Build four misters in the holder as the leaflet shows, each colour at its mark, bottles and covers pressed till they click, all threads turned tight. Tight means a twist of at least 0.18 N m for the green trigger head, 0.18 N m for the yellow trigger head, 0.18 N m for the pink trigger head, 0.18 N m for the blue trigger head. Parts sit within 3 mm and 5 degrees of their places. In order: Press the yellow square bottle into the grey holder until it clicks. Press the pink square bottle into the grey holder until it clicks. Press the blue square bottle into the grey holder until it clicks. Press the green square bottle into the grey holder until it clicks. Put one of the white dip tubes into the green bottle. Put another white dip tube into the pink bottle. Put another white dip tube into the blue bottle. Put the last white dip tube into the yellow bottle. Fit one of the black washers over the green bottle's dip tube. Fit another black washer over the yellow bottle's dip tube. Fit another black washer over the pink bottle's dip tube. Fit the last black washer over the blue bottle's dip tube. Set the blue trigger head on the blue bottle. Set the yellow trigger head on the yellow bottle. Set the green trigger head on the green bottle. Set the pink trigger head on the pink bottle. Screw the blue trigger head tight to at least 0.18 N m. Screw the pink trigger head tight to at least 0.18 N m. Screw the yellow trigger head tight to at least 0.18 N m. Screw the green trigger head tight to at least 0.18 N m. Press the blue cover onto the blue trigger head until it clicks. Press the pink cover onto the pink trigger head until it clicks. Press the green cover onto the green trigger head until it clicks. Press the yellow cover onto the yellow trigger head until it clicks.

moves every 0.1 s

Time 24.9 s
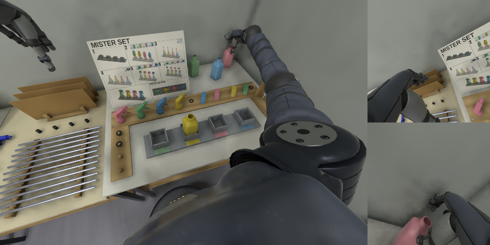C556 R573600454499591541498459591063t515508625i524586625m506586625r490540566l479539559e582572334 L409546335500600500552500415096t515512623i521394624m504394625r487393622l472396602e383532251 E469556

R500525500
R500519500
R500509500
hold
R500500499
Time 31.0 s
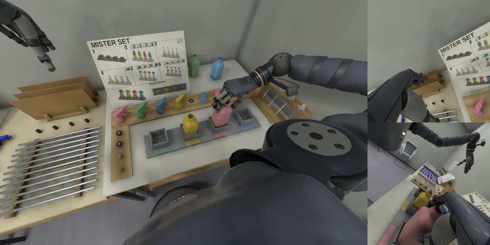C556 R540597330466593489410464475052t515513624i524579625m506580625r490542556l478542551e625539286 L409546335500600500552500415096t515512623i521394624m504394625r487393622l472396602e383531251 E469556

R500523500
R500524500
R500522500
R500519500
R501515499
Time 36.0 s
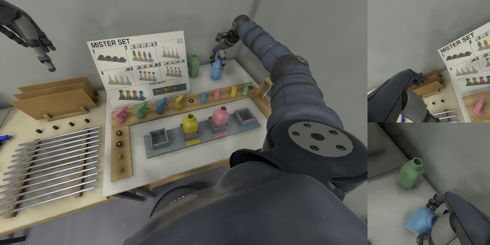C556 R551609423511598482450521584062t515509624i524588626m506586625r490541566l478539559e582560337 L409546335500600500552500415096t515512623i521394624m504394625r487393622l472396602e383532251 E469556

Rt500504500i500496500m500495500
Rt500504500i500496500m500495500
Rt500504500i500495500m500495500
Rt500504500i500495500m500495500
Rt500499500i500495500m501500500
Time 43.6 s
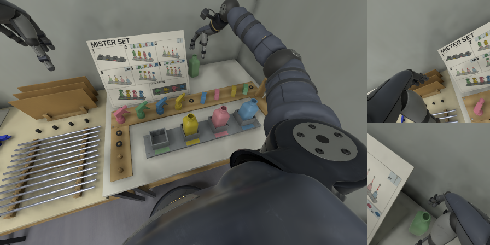C556 R518590426478597486451502587092t515493624i523600625m506601625r490540566l479539559e576557340 L409546335500600500552500415096t515512623i521394624m504394625r487393622l472396602e383531251 E469556

R488509522
R496506511
hold
hold
hold
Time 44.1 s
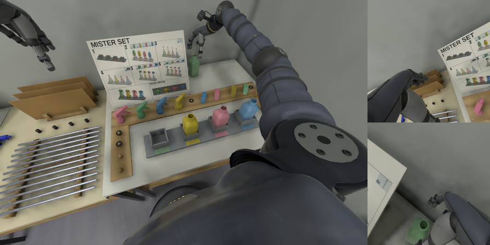C556 R516592430478597487450500587092t515493624i523600625m506601625r490540566l479539559e568557343 L408546335500600500552500415096t515512623i521394624m504394625r487393622l472396602e383531251 E469556

R500509500t500505500i500496500m500495500
R500519500i500495500
R500527500t500505500i500495500m500495500
R501529501500500501500t500505500i500495500m500495500
R501526500t500505500i500495500m500495500
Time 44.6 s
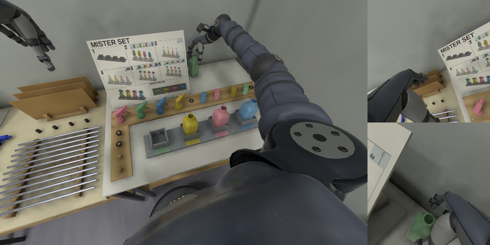C556 R516604430477597487451500587077t515501624i523593625m506593625r490540566l479539559e568562342 L408546335500600500552500415096t515512623i521394624m504394625r487393622l472396602e383531251 E469556

R500520500t500505500i500495500m500495500
R499511499t500505500i500495500m500495500
Rt500505500i500495500m500495500
R501500500t500505500i500495500m500495500
Rt500504500i500495500m500495500
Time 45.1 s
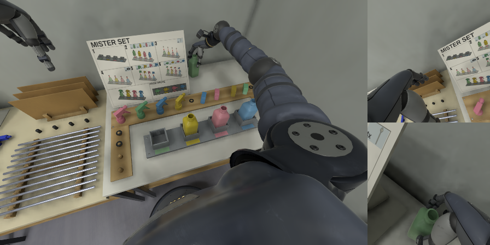C556 R516608430477597487450500587062t515508624i523585625m506585625r490540566l479539559e567565342 L409546335500600500552500415096t515512623i521394624m504394625r487393622l472396602e383531251 E469556

Rt500504500i500495500m500495500
Rt500504500i500495500m500495500
Rt500504500i500495500m500495500
Rt500504500i500495500m500495500
Rt500499500i500499500m500495500
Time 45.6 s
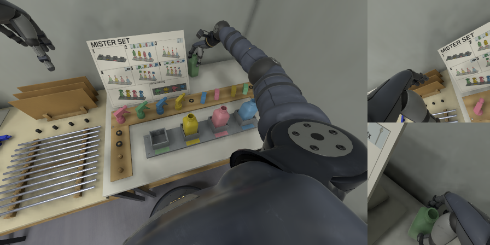C556 R516608430477597487450500587052t515512624i523578626m506578625r490540566l479539559e567564342 L408546335500600500552500415096t515512623i521394624m504394625r487393622l472396602e383531251 E469556

Rt500505500i500498500m500498500
Rt501518498i500493499m500494498r500501498l500500498
Rt502530494i499487498m500489497r500500497
Rt502532493i499484497m500486496l501500497
Rt502532492i498482496m500483495r500500497
Ri498481496r500500497l501501498
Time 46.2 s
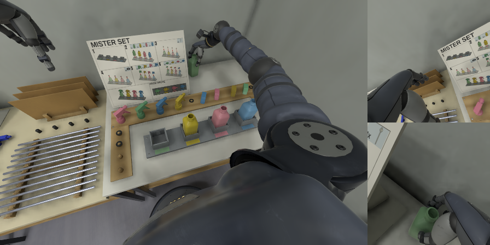C556 R516608430477597487450500587046t515516624i524577625m507577625r490540563l479539556e567564342 L408546335500600500552500415096t515512623i521394624m504394625r487393622l472396602e383531251 E469556

Rl500500498
Ri499483497r500500497l500500498
R500496500e501494500 L500496500e500496500
R500490500t503532492r500501497l500501498e501488500 L500491500e500490500
R500484500e501483500 L500484499e500484500
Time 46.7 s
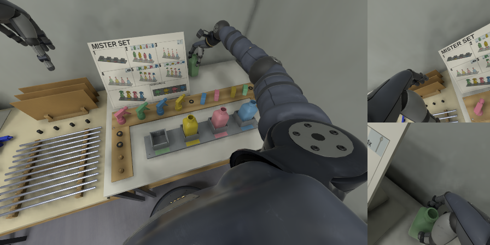C556 R516608430477597487450500587046t515516624i524576625m507576625r490540558l478540553e567565342 L409546335500600500552500415096t515512623i521394624m504394625r487393622l472396602e383532251 E469556

R500478499e501482500 L500479499e500481500
R500476499r500501498l500501498e500480500 L500477499e501480501
R500478499e500479500 L500477500e500479501
R499478500e500478500 L500478500e500478500
R499480500r500502499e500480500 L500481500e500480500
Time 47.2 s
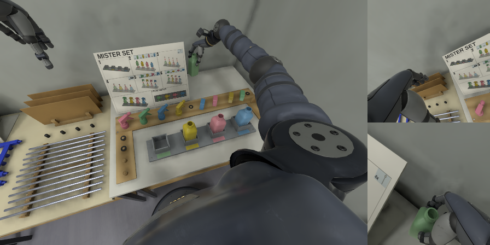C556 R516606430477597487450500587046t515516624i524576625m507576625r490541556l478542551e568564342 L409545335500600500552500415096t515512623i521394624m504394625r487393622l472396602e384532251 E469556

R500480500e500481500 L500481500e500481500
R500481500e500481500 L500481500e500481500
R500482500e500482500 L500482499e500482500
R500483500e500483500 L500483499e499483500
R500482499e500482500 L499481500e500482500
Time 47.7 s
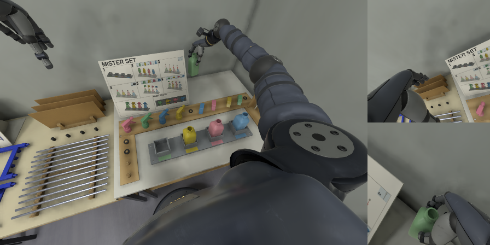C556 R516606430477597487451500587046t515516624i524576625m507576625r490543556l478542551e568564342 L409544335500600500552500415096t515512623i521394624m504394625r487393622l472396602e384531251 E469556

R500481499e500481500 L500481500e500481500
R500480500e500481500 L500481499e500480500
R500482500e500482500 L500482499e500482500
R500482500t504532492e500482500 L500482500e500482500
R500482500e500482500 L500483500e500482500
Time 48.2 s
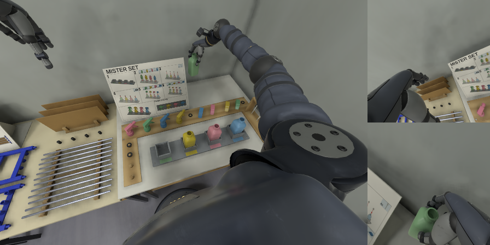C556 R516606430477597487450500587046t516516624i524576625m507576625r490543556l478542551e568564342 L409544335500600500552500415096t515512623i521394624m504394625r487393622l472396602e384531251 E469556

R500484500e500484500 L500484500e499484500
R500490499e500486499 L500489500e498487499
R500496499
hold
hold
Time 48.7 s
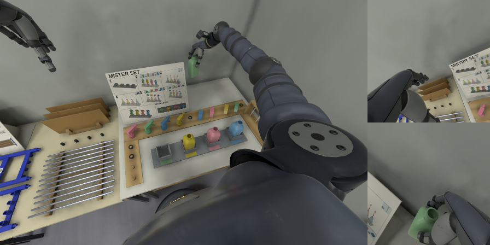C556 R516609430477597487450500587046t516516624i524576625m507576625r490543556l478542551e568564342 L408547336500600500552500415096t515512623i521394624m504394625r487393622l472396602e383532251 E469556

hold
hold
R500487499
R500474499 L500499499
R498460495
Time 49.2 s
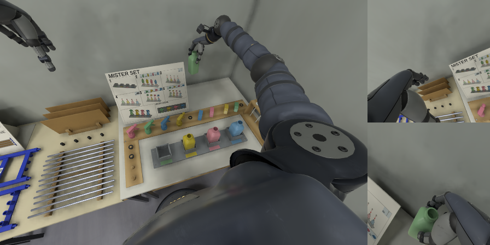C556 R516601430477597487450500587046t516516624i524576625m507576625r490543556l478542551e568562342 L408546335500600500552500415096t515512623i521394624m504394625r487393622l472396602e383531251 E469556

R496452489
R493452478500501500500
R489461466500502500500
R486478456500502500500
R484494450500502500500
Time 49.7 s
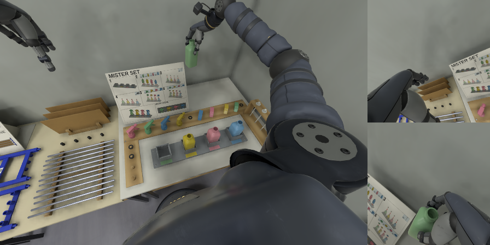C556 R510582413477597489453499588046t516516624i524576625m507576625r490543556l478542551e580557338 L408546335500600500552500415096t515512623i521394624m504394625r487393622l472396602e383531251 E469556

R483509448499502500500e529500485
R482517449499502500500
R482522450499502500500
R483524451499502500500
R483524452499502501500
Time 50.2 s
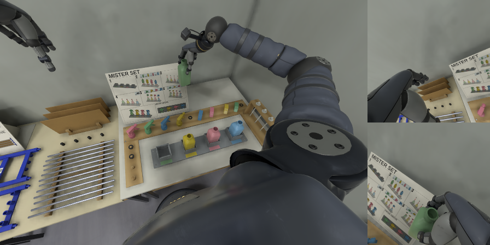C556 R501592386477597490457499590046t516516624i524576625m507576625r490543556l478542551e593558331 L408546335500600500552500415096t515512623i521394624m504394625r487393622l472396602e383531251 E469556

R484524451499502500500
R484523451500502500500
R483523452500503500500
R483524452
R483524452499502500500
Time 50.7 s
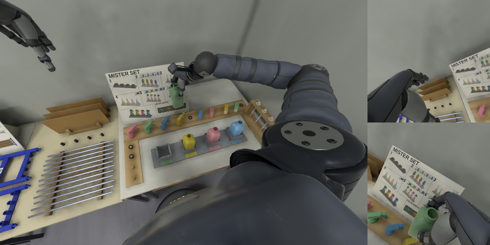C556 R492605360476597491461499592046t516516625i524576625m507576625r490543556l478542551e594563329 L408546335500600500552500415096t515512623i521394624m504394625r487393622l472396602e383531251 E469556

R483523452499502500500e488514505
R484523451500502500500e484517506
R484523452500502500500e479522506
R483524452499502500500e474529505
R483523452500502500500e469531504
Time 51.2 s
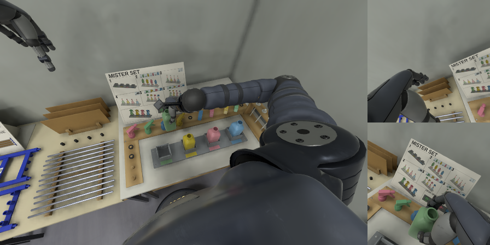C556 R483618333476597492465499594046t516516625i524576625m507576625r490543556l478542551e584574332 L408546335500600500552500415096t515512623i521394624m504394625r487393622l472396602e383531251 E469556

R484524452500502500500e467534501
R484524453500502500500e464536498
R485524456500502500500e464536494
R489522467500502500500e473528492
R494518480e485518492
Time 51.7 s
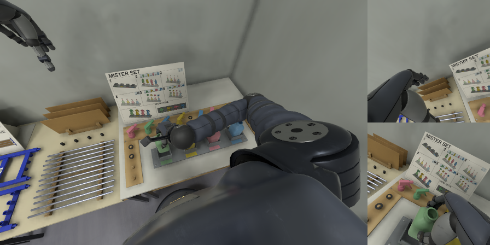C556 R476630312475597493469499595046t516515625i524576625m507576625r490543556l478542551e567592330 L409546335500600500552500415096t515512623i521394624m504394625r487393622l472396602e383531251 E469556

R497510491e493508496
Rm499485496
hold
hold
R501505501499500500500
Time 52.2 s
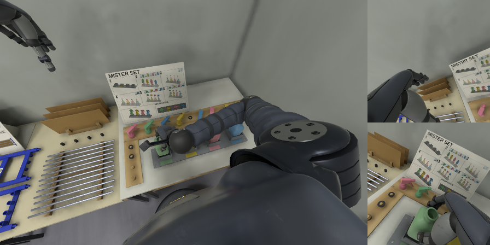C556 R475632311475597493469499595048t517514625i524577626m507577625r490543556l478542551e565594329 L408546335500600500552500415096t515512623i521394624m504394625r487393622l472396602e383531251 E469556

R502511501
R502517501499499500500
R501519500
R501520500
R500521500
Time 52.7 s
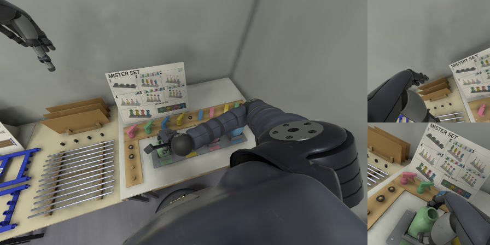C556 R476642311475597491468500595048t517514625i524577626m507577625r490543556l478542551e569596327 L408546335500600500552500415096t515512623i521394624m504394625r487393622l472396602e383531251 E469556

R500520500e501504497
R500516499e500503498
R502515500e501503497
Rt501534492e500504497
hold
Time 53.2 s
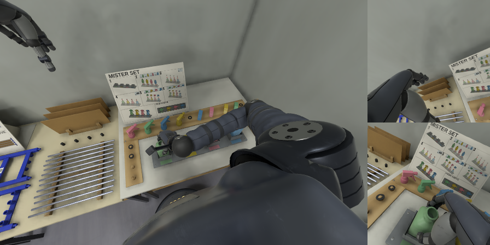C555 R475644312473596492468499595048t517514625i524576625m507576625r490543556l478542551e569596327 L408546336500600500552500415096t515512623i521394624m504394625r487393622l472396602e383531252 E469556

hold
R501506499t500526495i498487498m499488497
R501499499t500509499i499496499m500496499
R500497499t500499500i500501500m500501500
R500494499t500498500i500502500m500501500
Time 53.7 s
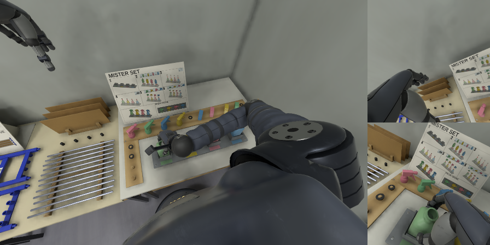C556 R476643311475597491468500595052t517512625i524578625m507578625r490543556l478542551e569596326 L408546335500600500552500415096t515512623i521394624m504394625r487393622l472396602e384531251 E469556

R501487499t501497500i500503500m500503500
R501481499t501496500i500504500m500503500
R500481500t499491500i500511500m500512500r500498504l500499504e496493505
R499485500l500499503e496494505
R499491500t498496500m500507500r500498507l501498506e497497503
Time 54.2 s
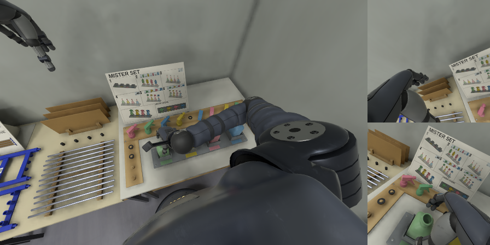C556 R476635311475596492468500595072t517503625i524590626m507590625r490541559l478541554e568594328 L409546335500600500552500415096t515512623i521394624m504394625r487393622l472396602e383531251 E469556

R500497500l500500503e499499501
Rl500500503
Rr500500502l500500502
Rr500500502
Rt500499500i499502500m499495499
Rt499494500i496507500m498475490
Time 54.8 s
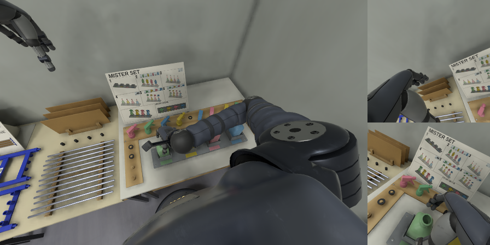C556 R476635311475597492468500595073t516503625i524591625m507589625r490540565l478540558e567594329 L408546335500600500552500415096t515512623i521394624m504394625r487393622l472396602e383531251 E469556

Rt499489499i493512499m498460473l501500501
Rt500487498i493512498m500463457r500500501
Rm499480462
Rm500492481l500499501
Rt500498500m501498493
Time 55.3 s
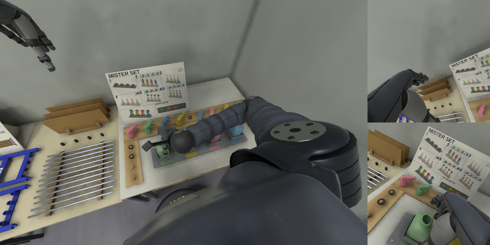C556 R476635311475597491468500595071t515489623i516605624m505544578r490540566l479539559e567594329 L408546335500600500552500415096t515512623i521394624m504394625r487393622l472396602e383531251 E469556

Rm501500496
Rt500502501i500498501
R500499500t500515502i499485502
R500498500t500511501i499483501
R500497500t500512500i500487500
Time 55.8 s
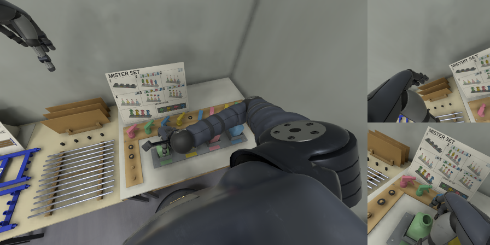C556 R476635311475596491468500595054t515499625i515592626m506544574r490540566l479539560e567594329 L408546335500600500552500415096t515512623i521394624m504394625r487393622l472396602e383531251 E469556

Rt500509500i500490500
Rt500512500i500487500
Rt500513500i500488500
Rt500511500i500495500
Rt500509500i500496500
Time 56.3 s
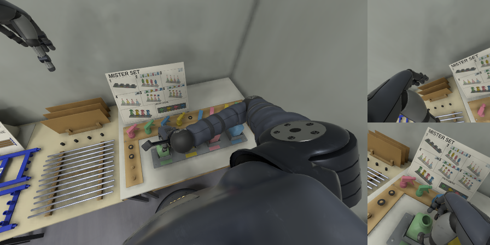C556 R476634311475596492468500595030t515515625i515576625m506544574r490540566l479539560e567594329 L408546335500600500552500415096t515512623i521394624m504394625r487393622l472396602e383531251 E469556

R500496500t500505499i501491499m500500499r500500499l500500499e500496500 L500496500e500496500
R500490500t500501500i500497500m500499500r499500500e500490500 L500490500e500490500
R500484500t500504499i500495499e500483500 L500483499e500484500
R500478499t501516497i501486497m500500498r500500498l500501498e499480500 L501478499e500479500
R500473499t500501500i500502500m500501500r500500501l501500500e499478501 L501473499e501476501
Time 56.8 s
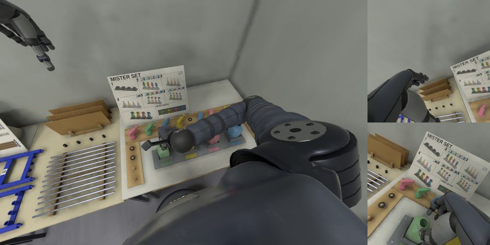C556 R476634311475597492468500595015t515525623i516566624m506543573r490540565l478539559e567594329 L408546335500600500552500415096t515512623i521394624m504394625r487393622l472396602e383531251 E469556

R500474500m500500501r500500501e499478501 L500474500e501477501
R500478500e500479501 L500478500e500479500
R500482500e500480500 L500482500e500481500
R500482500e500480500 L499481500e500480500
R500480500e500480500 L499480500e500480500
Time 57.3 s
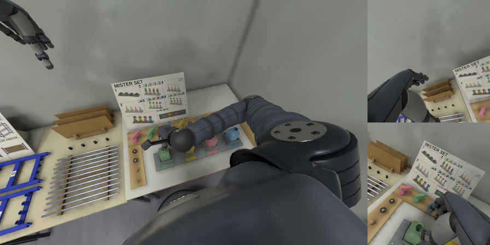C556 R476633311475597491468500595022t515521624i515572625m506543574r490540566l479539559e567593329 L409545335500600500552500415096t515512623i521394624m504394625r487393622l472396602e384531251 E469556

R500479500e500480500 L500480500e500480500
R500480500e500481499 L501480500e500480500
R500480500e500480500 L501480500e500480500
R500481500e500480500 L500480500e500480500
R500481500e500480500 L500481500e500481500
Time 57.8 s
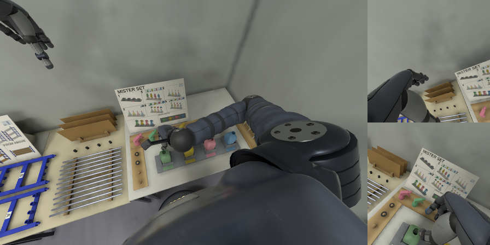C556 R476633311475596492468500595022t515521624i515572625m506543574r490540566l479539559e567593329 L409545335500600500552500415096t515512623i521394624m504394625r487393622l472396602e384530251 E469556

R500481500e500481499 L500481499e499481500
R500484500e501481499 L500484499e499482499
R500490500e501485499 L500490500e498487499
hold
L500500500
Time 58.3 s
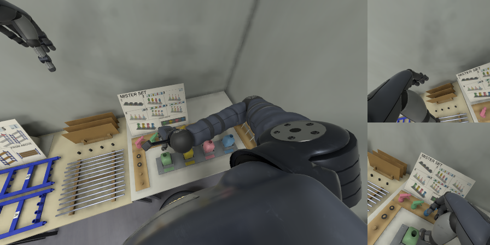C556 R476635311475597492468500595022t515521624i515572625m506543574r490540566l479539559e567594329 L409547336500600500552500415096t515512623i521394624m504394625r487393622l472396602e383532251 E469556

hold
R500499500
hold
hold
hold
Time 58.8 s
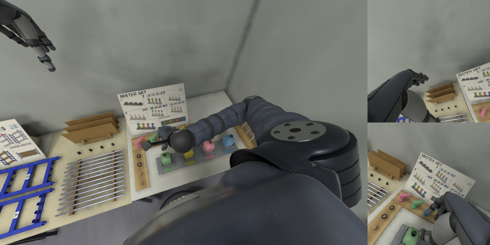C556 R476634311475597492468500595022t515521624i515572625m506543574r490540566l479539559e567594329 L409546335500600500552500415096t515512623i521394624m504394625r487393622l472396602e383531251 E469556

R498499500
R495498501500499500500e498503498
R493497503500498500500e498506496
R492497503500497500500e499507496
R490496503500496501500e498508495
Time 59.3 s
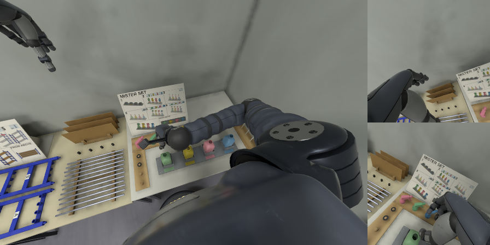C556 R472633312475596491465500594022t515521624i515572625m506543574r490540566l479539559e566596328 L409546335500600500552500415096t515512623i521394624m504394625r487393622l472396602e383531251 E469556

R489494505500496501500e497509494
R488493507500495501500e497510493
R487493508500495501500e497511491
R487493510500495501500e497512490
R487492511499495501500e496514488
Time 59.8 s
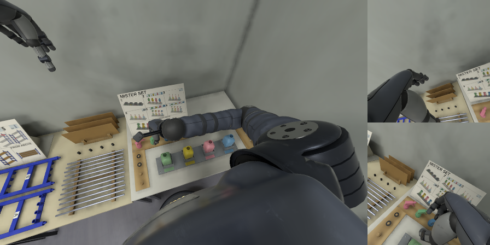C556 R466630316475596488456500590022t515521624i515572625m506543574r490540566l479539559e565602323 L409546335500600500552500415096t515512623i521394624m504394625r487393622l472396602e383531251 E469556

R488492514500495502500e496515487
R489491517500495502500e497516485
R492492520500495502500e497516483
R495493523500495503500e498516482
R499494526500496504500e499517480
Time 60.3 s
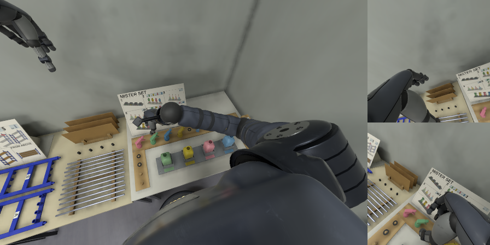C556 R461626327472595484448499585022t515521624i515572625m506543574r490540566l479539559e563610315 L409547335500600500552500415096t515512623i521394624m504394625r487393622l472396602e383531251 E469556

R503495529501496504500e499517478
R508499531501497504500e499517476
R514502533501498504500e499517475
R520505535502499503500e500516473
R527510537502500503500e501514471
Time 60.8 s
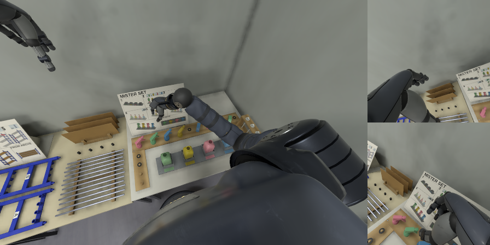C556 R468626345467593484444494583022t515521624i515572625m506543574r490540566l479539559e562619302 L409546335500600500552500415096t515512623i521394624m504394625r487393622l472396602e383531251 E469556

R534515536502502503500e502514470
R542519534503503503500e502513468
R549524532503504502500e503512467
R556528528504505500500e503510467
R563532523504506499500e503509466
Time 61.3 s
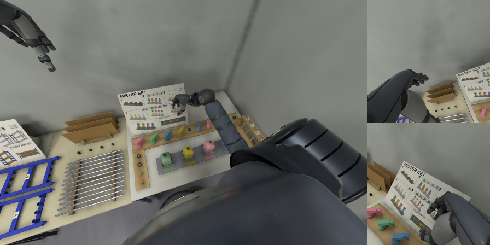C556 R494639363463592491450488586022t515521624i515572625m506543574r490540566l479539559e564625285 L409546335500600500552500415096t515512623i521394624m504394625r487393622l472396602e383531251 E469556

R570535518504507498500e504507466
R576533512503507496500e505504470
R581527507502507493500e506501475
R583522501501508492500e507500479
R582520495500507493500e508500480
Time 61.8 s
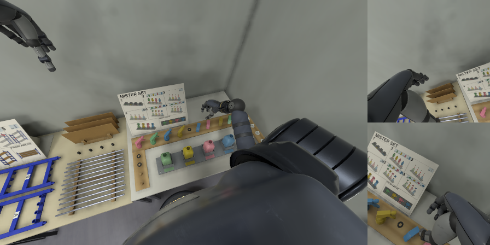C556 R537654367471596500461489592022t515521624i515572625m506543574r490540566l479539559e567627270 L409546335500600500552500415096t515512623i521394624m504394625r487393622l472396602e383531251 E469556

R580517489500506493500e508499482
R577514484500506493500e507498482
R573513479500506493500e507498482
R569510476500505493500e507498483
R565508474500505493500e506498484
